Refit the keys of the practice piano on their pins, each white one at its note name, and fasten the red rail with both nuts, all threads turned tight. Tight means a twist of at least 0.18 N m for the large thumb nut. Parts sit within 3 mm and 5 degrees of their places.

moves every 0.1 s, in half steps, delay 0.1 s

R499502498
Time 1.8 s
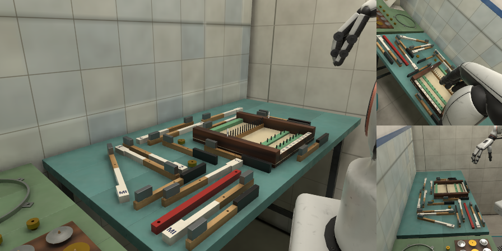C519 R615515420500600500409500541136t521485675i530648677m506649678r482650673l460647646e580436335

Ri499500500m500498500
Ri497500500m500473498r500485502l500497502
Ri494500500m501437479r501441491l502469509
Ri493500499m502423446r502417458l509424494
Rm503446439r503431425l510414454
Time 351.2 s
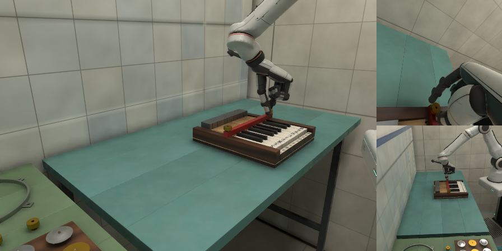C519 R576565496503600503596496527000t505551676i539577678m510563598r486559589l470558580e607445425

Rt513509499
Rt513509498i494491496
Rt514510497i494490495
Rt515511496i493490494
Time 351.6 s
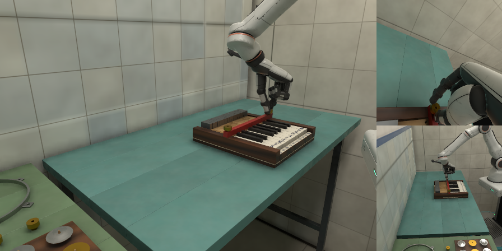C519 R576565496503600503596496527000t508550677i535579679m510563598r486559589l470558580e607445425

Rt515512496i493489494
Rt515514496i493487495
Rt514515495i495486495
Rt512517495
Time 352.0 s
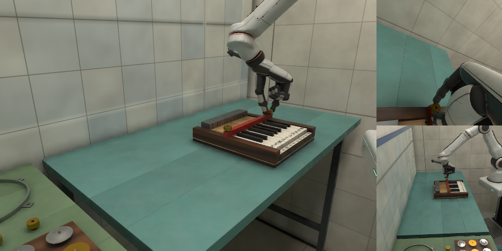C519 R576565496503600503596496527008t516545677i526584678m510563598r486559589l470558580e607445425

Rt505500500i497500500
Rt503497500i498503500
Rt503495500i499505500
Rt499496499i501503499
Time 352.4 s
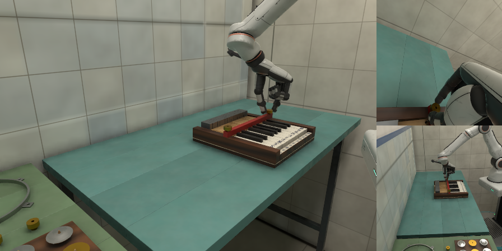C519 R576565496503600503596496527012t523542677i522587679m510563598r486559589l470558580e607445425

Rt491499499i508501499
Rt484504500i514497500
Rt482508500i516493500
Rt489510500i510491500
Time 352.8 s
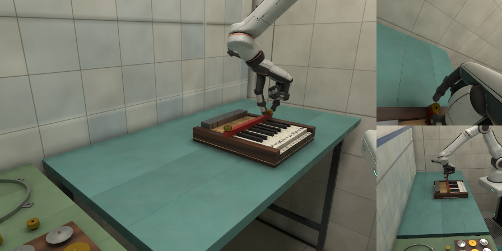C519 R576565496503600503596496527014t514541677i530588678m510563598r486559589l470558580e607445425

Rt498511499i501489498
Rt509514499i495486497
Rt512515498i492485496
Rt514509499i494490497
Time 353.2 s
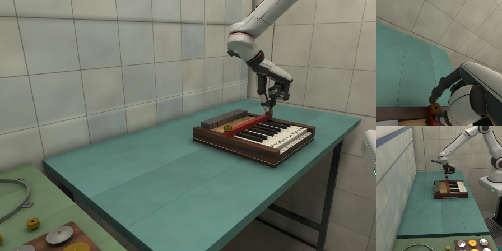C519 R576565496503600503596496527000t505551677i538577677m510563598r486559589l470558580e607445425

Ri494490496
Rt514509498i494490495
Rt515511497i493490495
Rt516512496i493489494
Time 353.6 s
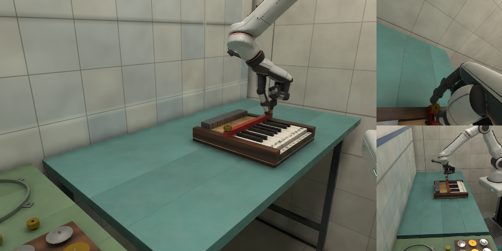C519 R576565496503600503596496527002t508549677i534580679m510563598r486559589l470558580e607445425

Rt516513495i494488494
Rt515515495i495486494
Rt512517495i496485495
Rt509518495
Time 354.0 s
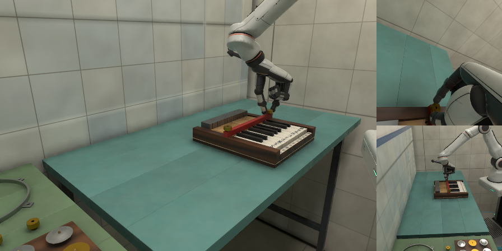C519 R576565496503600503596496527009t520544677i525584678m510563598r486559589l470558580e607445425

Rt502499499i497502500
Rt501496500i499504500
Rt500496500i499505500
Rt495498500i505503500
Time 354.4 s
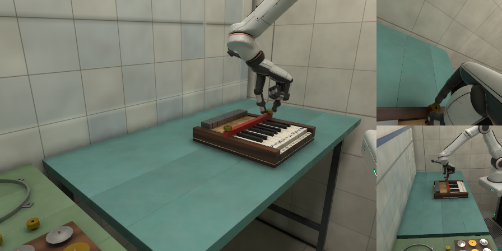C519 R576565496503600503596496527013t523542677i522587678m510563598r486559589l470558580e607445425

Rt486502500i512499500
Rt482506500i516494500
Rt485509500i514492500
Rt495510499i505490499
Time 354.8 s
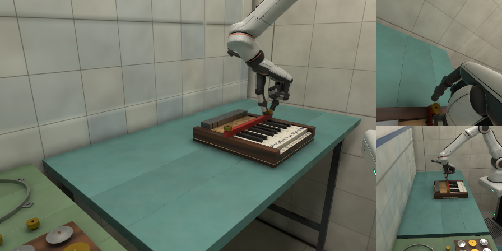C519 R576565496503600503596496527012t511542677i534587679m510563598r486559589l470558580e607445425

Rt505513499i496487497
Rt512515498i492484495
Rt514510499i494490497
hold
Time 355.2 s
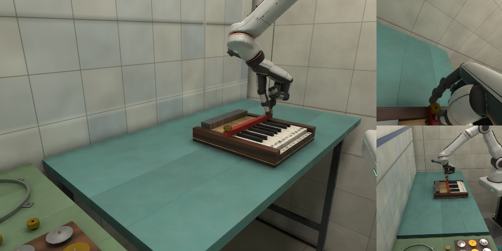C519 R576565496503600503596496527000t506552677i537577678m510563598r486559589l470558580e607445425

Rt514509498i494491496
Rt515510497i494490495
Rt515511496i493490494
Rt516512496i493489495
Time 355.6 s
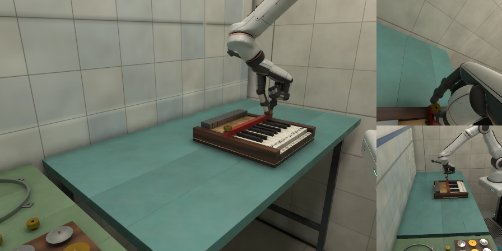C519 R576565496503600503596496527001t509549677i534579678m510563598r486559589l470558580e607445425

Rt516513496i493488495
Rt517514496i494487495
Rt517515496i497486495
Rt512515496i500486495
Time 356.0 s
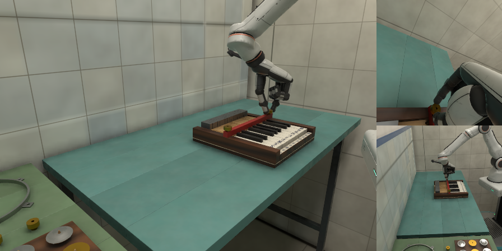C519 R576565496503600503596496528006t511546676i525583678m510563598r486559589l470558580e607445425

Rt510508498i501493498
Rt508498500i499503500
Rt508495500i498506500
hold
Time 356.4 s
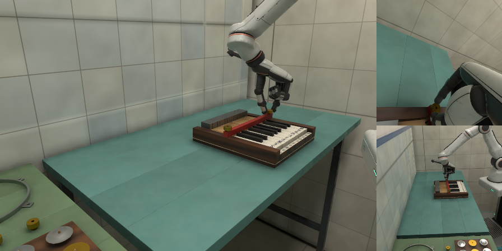C519 R576565496503600503596496528011t520543677i523586678m510563598r486559589l470558580e607445425

hold
Rt499499500i500501500
Ri501501500
Rt500501500i500501500m500500501
Rt499501500i499502500m499500503r500499502l500499502
Ri499502500r499500503
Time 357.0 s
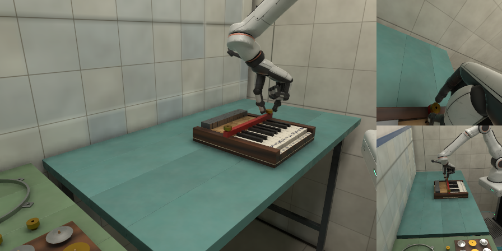C519 R576565496503600503596496527015t522540676i522590678m510563599r486559589l470558580e607445425

Rt499501500m499500503r499500503l500500502
R500494500m500500503r500499502l500499502
R498486501r500499502
R497480499497500499500m500499502
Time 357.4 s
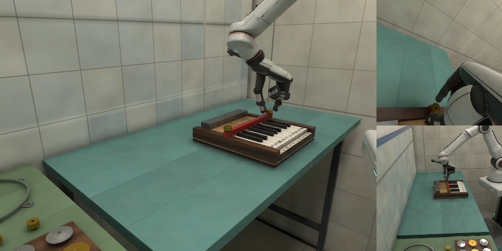C519 R576565496503600503596496527015t522541676i522592678m509563602r486559592l469557583e608444424

R497480499m500499502r500499501l501500501
R500486500498500501500l501500501
hold
R500502500
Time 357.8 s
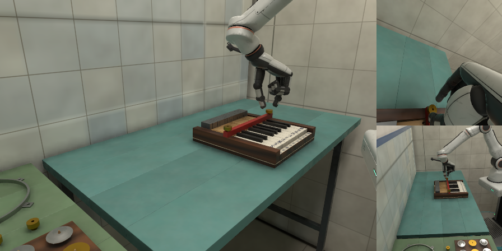C519 R575560496503600501596497527014t521541676i522592678m509562605r486557594l470556585e609444424

hold
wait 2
Rt500499500i500501500m500500501
Rt499490502i500513502m499499508
Rt499473504i502524504m498514543
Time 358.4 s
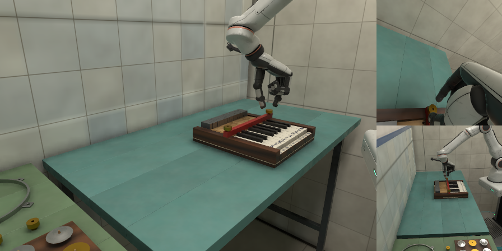C519 R575560496503600501596497527015t521541676i522593678m509562606r486557594l470556585e609444424

Rt500455501i506539502m496552566
Rt501455497i507538498m498583558
Ri509528495m501571527
Rt500486497i507516496m503537504
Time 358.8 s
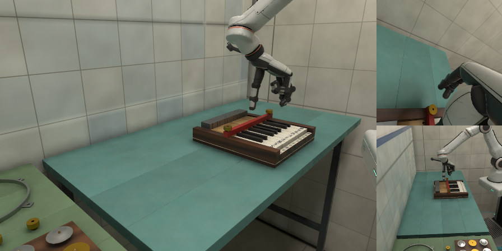C519 R575560496503600501596497527119t521492677i528638680m506627678r486557594l470556585e609444424

Rm503511499
hold
Rt500506501i500497501m500499500
R502502499t500511502i500491501m500492500
R502504499t500515501i500489501m500488500
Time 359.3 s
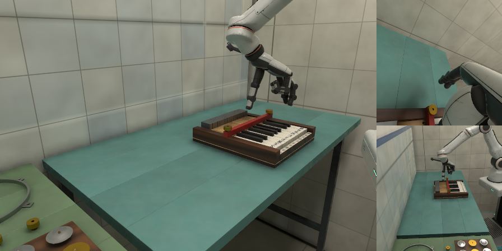C519 R575560496503600501596497527136t521486675i534648677m509648678r486557594l470556585e609444424

R502508499t500513500i500489500m500488500
R500514500t500510500i500489500m500488500
R500516500t500511500i500489500m500488500
R502516499t500514500i500489500m500488500
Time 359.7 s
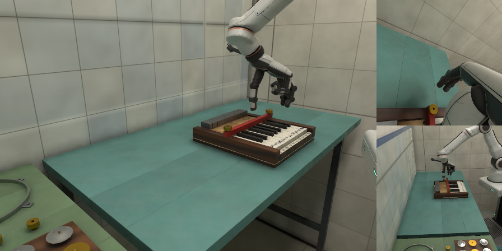C519 R575562496503600501596497527109t521503677i534633678m509633678r486557594l470556585e608444424

R502514499t500512500i500489500m500488500
R502514499t500510500i500489500m500488500
Rt500509500i500489500m500488500
Rt500509500i500488500m500488500
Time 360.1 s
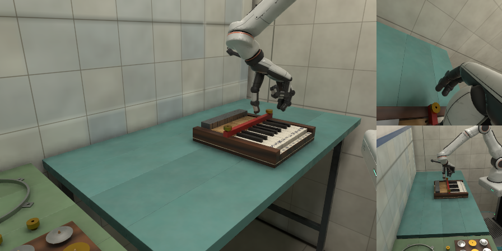C519 R575564496503600501596497527082t521516677i534620678m509619678r486557594l470556585e607445425

Rt500509500i500488500m500488500
R500502500t500509500i500487500m500488500
Rt500509500i500488500m500490500
Rt500509500i500494500m500495500
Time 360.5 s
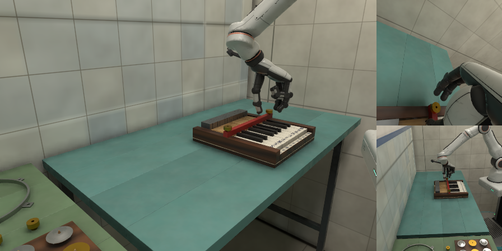C519 R575565496503600501596497527056t521527677i534605678m509604678r486557594l470556585e607445425

Rt500501499i500498499
Rt500505499i500496499m500496499r500500498l500500498
Rt500503500i500495500m500496500r500500501l501500500
R500504500499500498500i500496500m500495500r500500501
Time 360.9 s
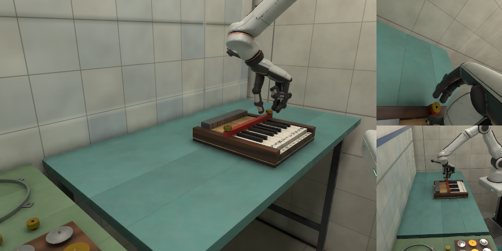C519 R575565496503600501596497527040t521535676i534596678m509596678r486557594l470556585e607445425

Rt500503500i500496500m500496500r500500501l500500501
R499504498t500504500i500495500m500495500
Rt500504500m500495500
Rt500504500i500496500m500496500
